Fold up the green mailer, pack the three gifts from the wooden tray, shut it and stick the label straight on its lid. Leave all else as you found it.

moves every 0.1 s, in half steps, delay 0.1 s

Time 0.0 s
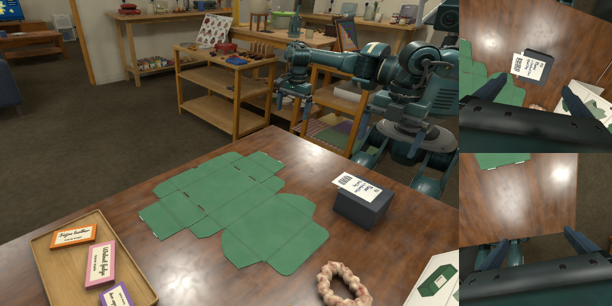C533 R564606496499600500429500570110e577563569 L602584396500600501571500430110e675540387

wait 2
B499498501
B498496502
B498494503
B497492504
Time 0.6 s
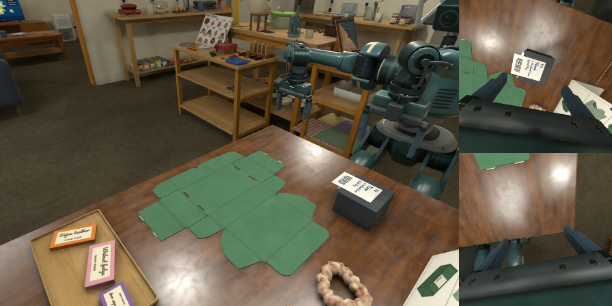C533 R564606496499600500428500570110e577563570 L602584397500600501571500430110e675540388

B496490506
B495488507
B495486508
B494484508
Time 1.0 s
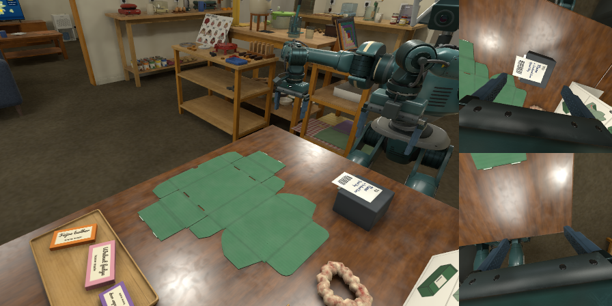C533 R562606498499600500427500569110e574563572 L602584400500600501572500431110e675540391

B493483509
B492481510
B492479512
B491477513
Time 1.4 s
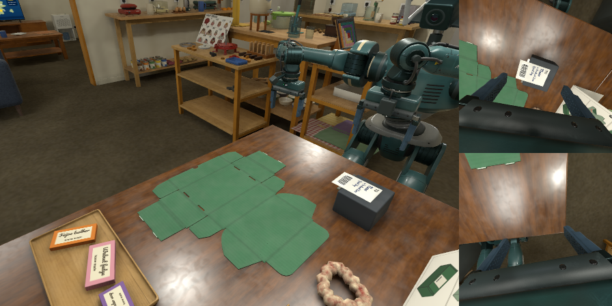C533 R559606502499600500425500566110e568563576 L601584405500600501574501433110e675540398

B491476513
B490474514
B489472515
B489471516
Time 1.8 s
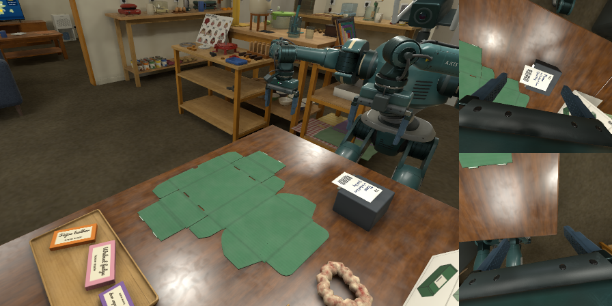C533 R554606506499600500423500564110e561563581 L600584411500600501577501436110e674540407

B489470516
B488468517
B487466518
B487466519
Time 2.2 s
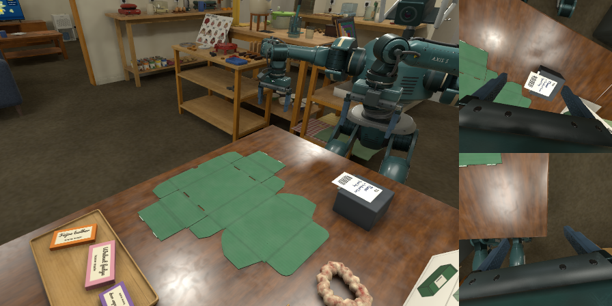C533 R547606513499600500420500559110e551563587 L598584420500600501580501440110e672540419

B486465519
B486464520
B486462521
B486461521
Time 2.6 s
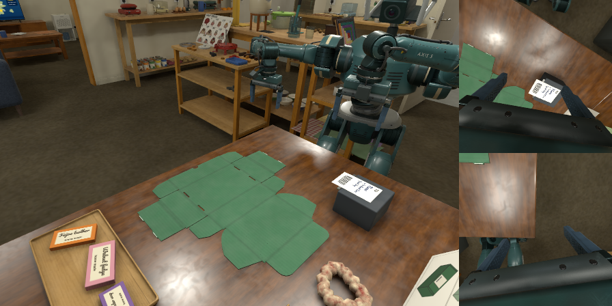C533 R539606520499600500416500555110e539563594 L596584430500600501584500445110e670540433

B485461521
B485460521
B484459522
B484459523
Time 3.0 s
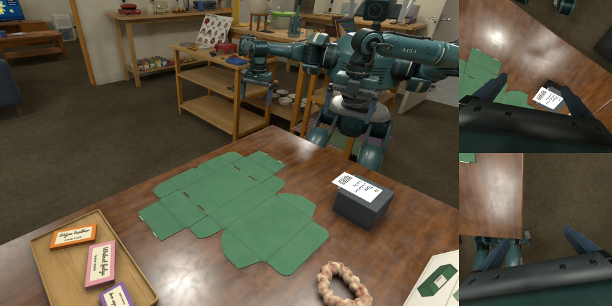C533 R531606526499600500413500550110e525563600 L593584439500600501586501450110e666540448

B484459523
B485458523
B485458522
B484458523
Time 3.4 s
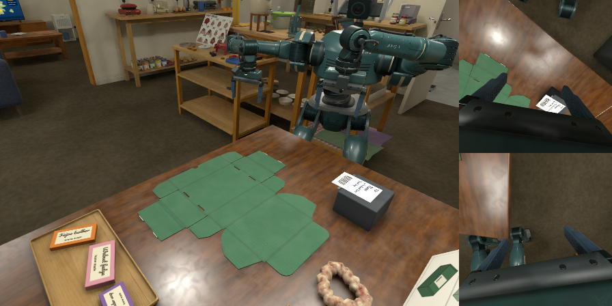C533 R520606533499600500410500543110e510563606 L588584451500600501590501456110e661540463

B484458523
B484457523
B484458523
B484458523
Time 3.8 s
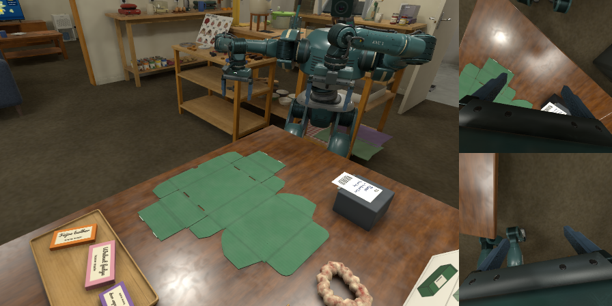C533 R509606538500600500407500537110e495563611 L582584461500600501593500463110e655540479

B484459523
B484459522
B485459522
B485460521
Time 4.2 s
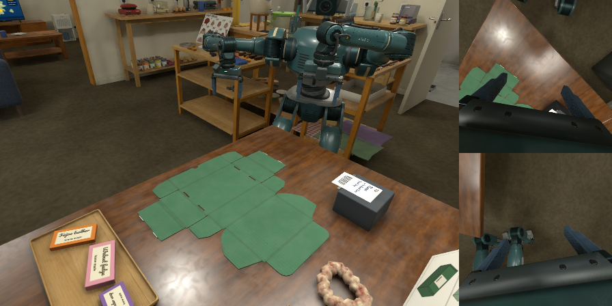C533 R499606543499600500405500531110e479563614 L577584471500600501595501469110e648540494

B485461521
B485462521
B486462521
B486463520
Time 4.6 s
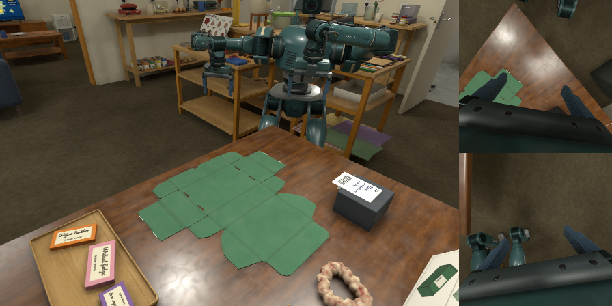C533 R489606547500600499403500525110e464563617 L571584480500600500597500475110e640540507

B486464519
B487466519
B488467518
B488468517
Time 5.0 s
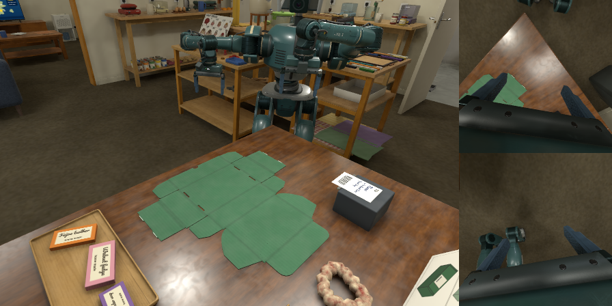C533 R480606550500600499402500520110e450563619 L566584487500600500598500480110e632540519

B488469517
B488471516
B489472515
B490474514
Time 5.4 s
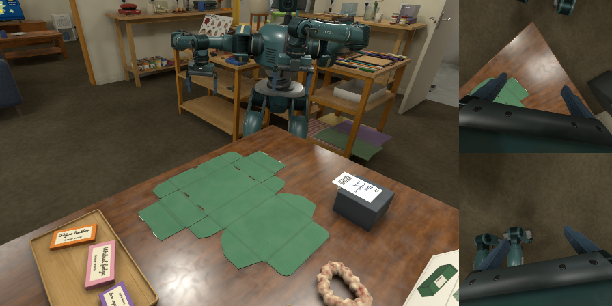C533 R471606552500600499401500515110e439563619 L560584494500600500599500485110e625540529

B491475514
B491477513
B492479511
B492481510
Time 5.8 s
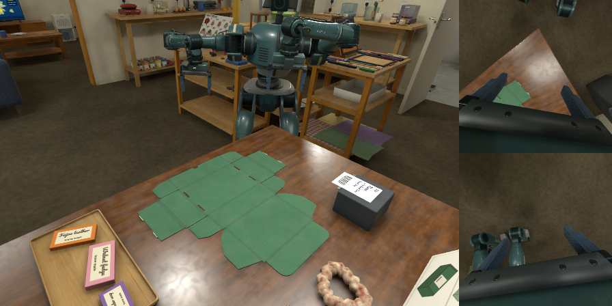C533 R464606554500600499401500510110e429563619 L555584499500600500599500489110e619540537

B493483509
B494484509
B495486508
B495488507
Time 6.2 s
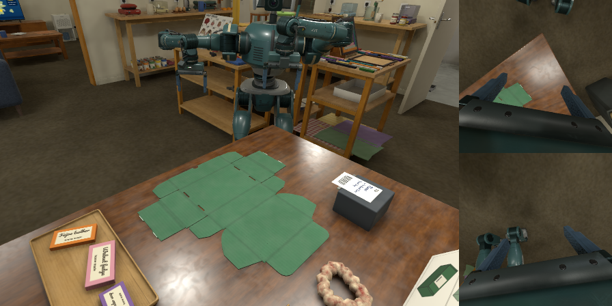C533 R459606555500600499400500508110e422563619 L552584503500600500600500492110e615540542

B496490505
B497492504
B498494503
B498496503
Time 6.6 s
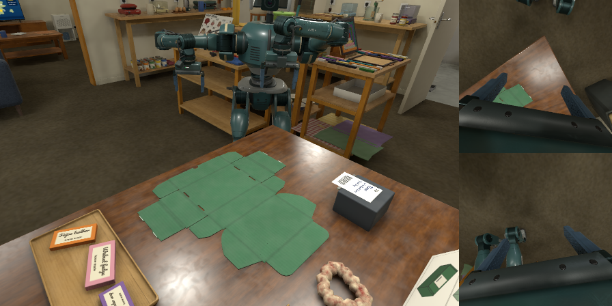C533 R456606555500600499400500506110e418563619 L550584505500600500600500493110e612540545

hold
B500499501
B501498501
B503495502
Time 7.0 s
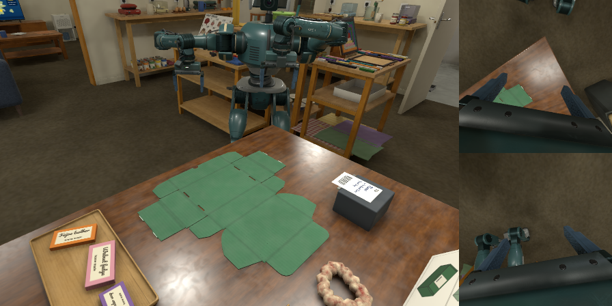C533 R456606555500600499400500506110e417563619 L550584505500600500600500494110e611540546

B504493504
B505491506
B506490508
B507487509
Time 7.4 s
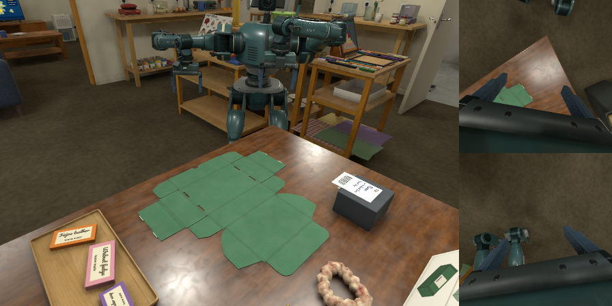C533 R454606552500600499400500504110e414563616 L548584503500600500600500495110e609540545

B508485510
B510483511
B511482512
B512480514
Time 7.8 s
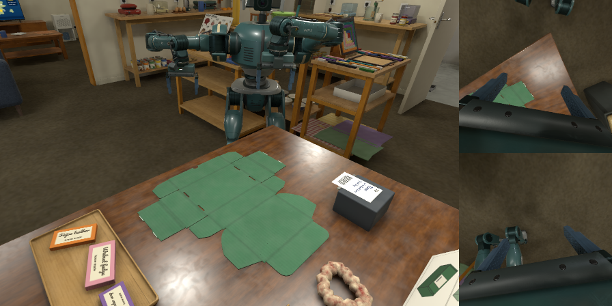C533 R450606547500600499400500502110e409563609 L546584501500600500600500498110e606540544

B513478516
B514475517
B515474517
B516473518
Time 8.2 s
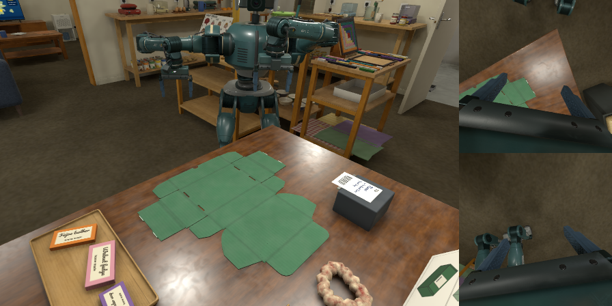C533 R444606536500600499400500497110e401563597 L542584495499600500600501503110e600540541

B517471520
B518469521
B519468522
B520467523
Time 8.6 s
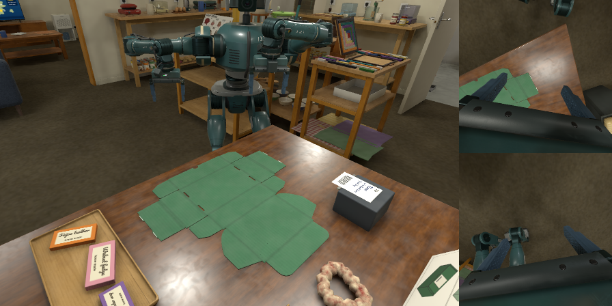C533 R437606523500600499400500491110e390563582 L537584487500600500600500509110e593540538

B521466524
B521464524
B522463525
B522463526
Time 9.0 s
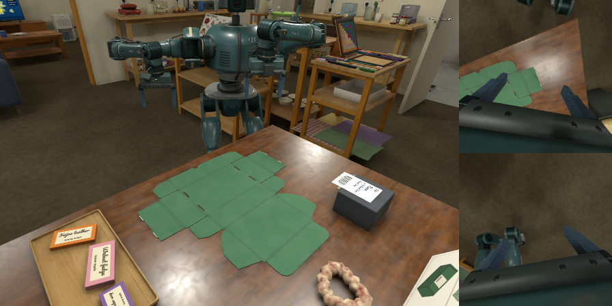C533 R430606507500600499401500484110e380563563 L532584479499600500599501516110e585540533

B523462527
B524461527
B524460527
B524460527
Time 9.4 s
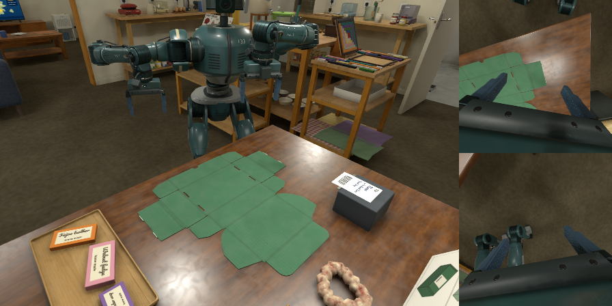C533 R424606489500600499403500476110e369563541 L528584469499600500597500524110e576540527

B524459528
B524459528
B525459528
B525459528
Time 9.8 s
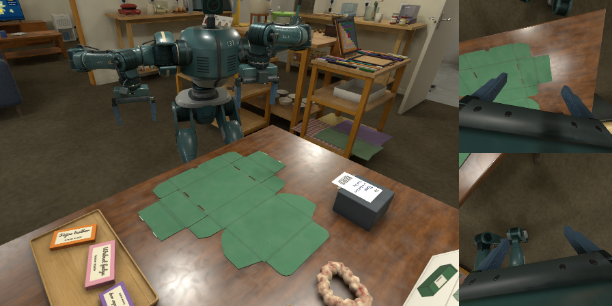C533 R419606472500600499405500469110e360563517 L525584459499600500595501530110e567540520

B525459528
B525459529
B524460528
B524460528
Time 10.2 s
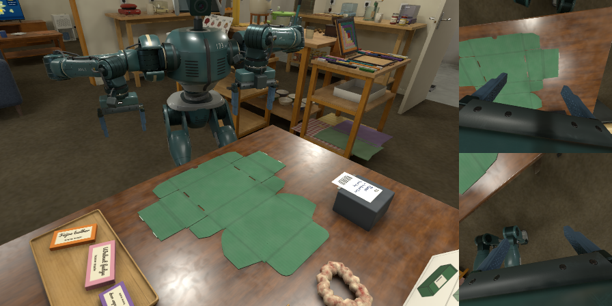C533 R415606449500600499408500460110e352563491 L521584446499600500592500539110e559540512

B524460527
B524460527
B523461527
B522462526
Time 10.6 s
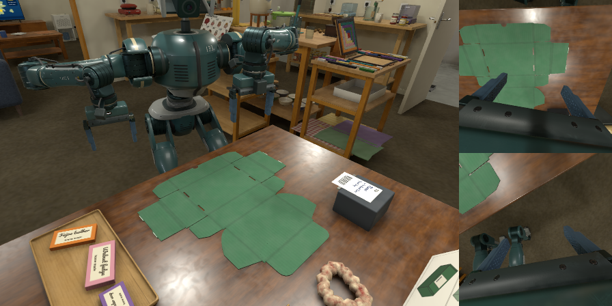C533 R413606429500600499412500453110e347563466 L519584435499600500588500547110e552540503

B522464525
B522464525
B521465524
B520466523
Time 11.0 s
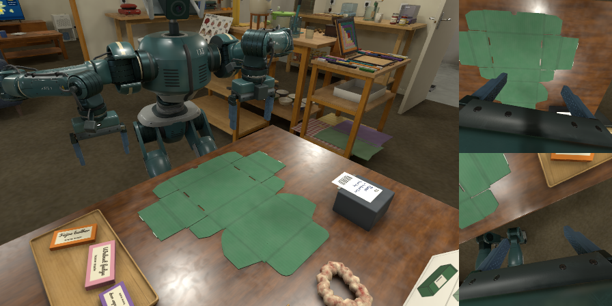C533 R413606411500600499416500446110e345563443 L519584425499600500585501553110e545540495

B519468522
B518469522
B517470520
B517472519
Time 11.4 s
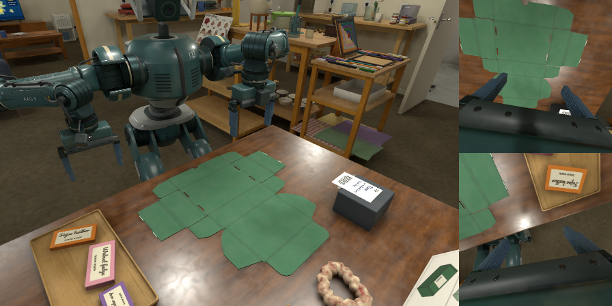C533 R414606395500600499419500441110e344563422 L518584415499600500581500559110e540540487

B516474518
B515475517
B513477516
B512478515
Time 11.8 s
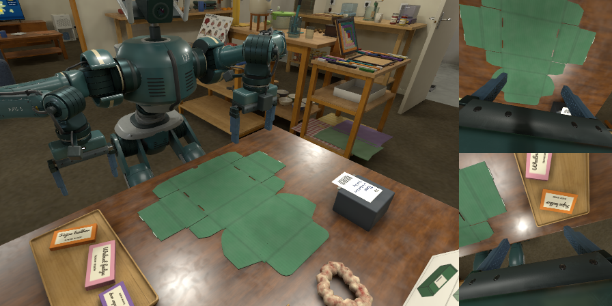C533 R416606382500600499422500437110e344563404 L519584408499600500578500563110e537540481

B511480514
B511482512
B510485510
B508487509
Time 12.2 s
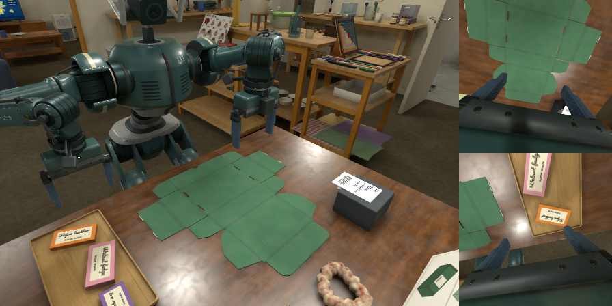C533 R417606373500600499425500434110e345563392 L519584403499600500576500565110e534540476

B506488508
B505490507
B504493505
B503495504
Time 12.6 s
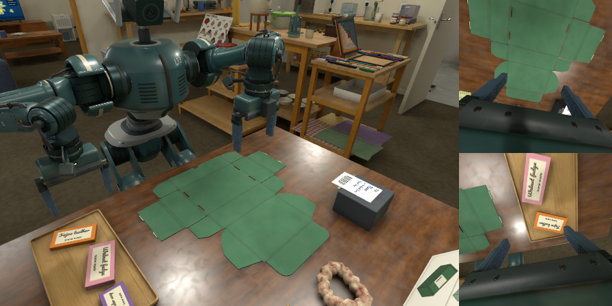C533 R418606367500600499426500432110e345563384 L519584399499600500574500567110e533540473

hold
hold
hold
hold
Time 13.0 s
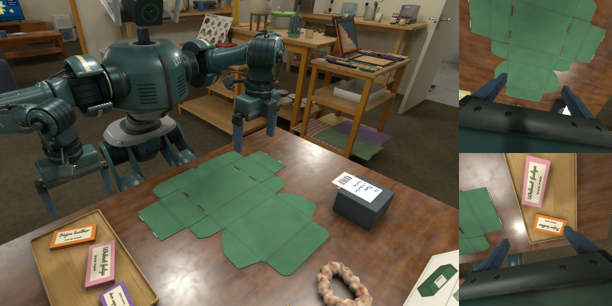C533 R419606366500600499427500432110e345563382 L519584399499600500574500568110e532540472

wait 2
L502502500
L506506498498500498500
L512512497494500496500
L518516495492500492500
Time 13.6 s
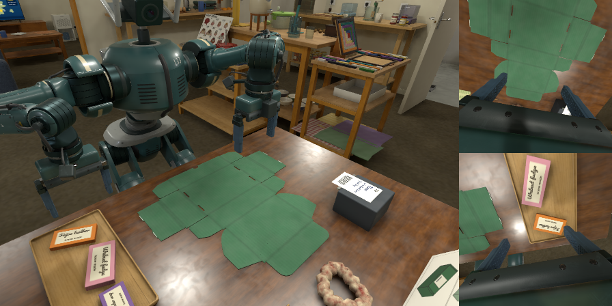C533 R419606366500600499427500432110e346563382 L520584399500600499574500568110e533540472

L522520495489500491500e517516509
L526524493487500491500e521524513
L530528490483500489500e525528519
L533528488479502487500e527528523
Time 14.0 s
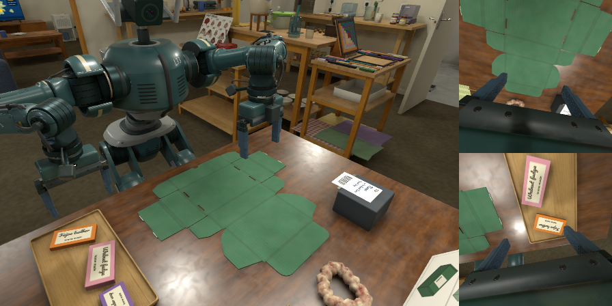C533 R419606366500600499427500432110e345563382 L524589398506600492574501568110e536543475

L535530488477504485500e530530526
L535528488475504483500e530534530
L533526486471506484500e532540538
L531520486467508484500e532540542
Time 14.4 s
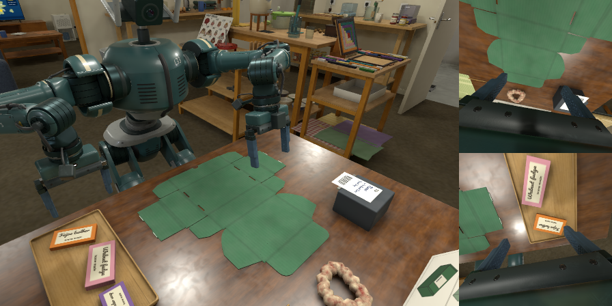C533 R419606366500600499427500432110e345563382 L530594396515597479575503566110e542549480

L527514486463510482500e533538550
L519508489459514480500e531542552
L511496489457516480500e529546556
L505470482451520479500e523540551
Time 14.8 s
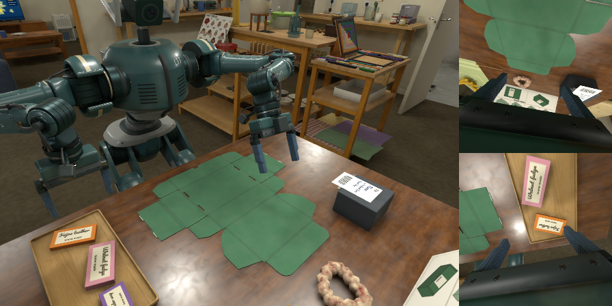C533 R419606366500600499427500432110e345563382 L537598393525583451581509558110e549558490

L496442472445526475500
L484420467442532471500
L470398464440536465500
Re500500498 L460386460440540461500e505512520
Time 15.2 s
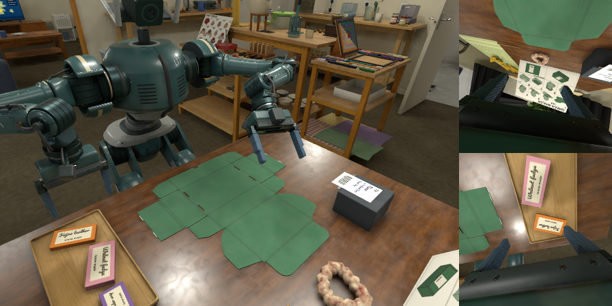C533 R419606366500600499427500432110e345563382 L536587388525553419592512537110e552565500

Re500500500 L452386461442544457500e503502510
Re498500500 L446396467447546455500e500498502
Re500500500 L437410477453548451500e500500498
Re498500500 L427426492459550444500e500502496
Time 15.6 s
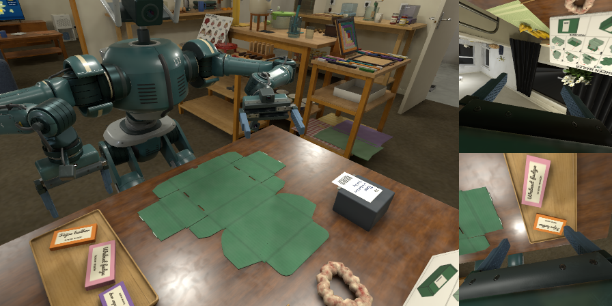C533 R419606366500600499427500432110e345563382 L526564380505510401600491504110e553566502

L418450507465552440500e500500496
L417476517470552438500e500500496
L417504525476550435500
L426528532484548435500
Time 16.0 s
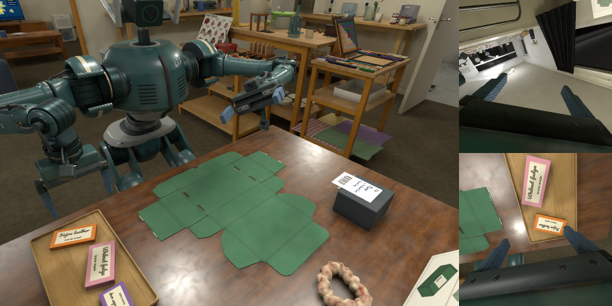C533 R419606366500600499427500432110e346564382 L509553380467490406583449476110e553565502

Re498500500 L436554538492546432500e500500498
L452572541498546432500e500502496
L472590542504542432500e500502496
L492598542508538431500e500496496
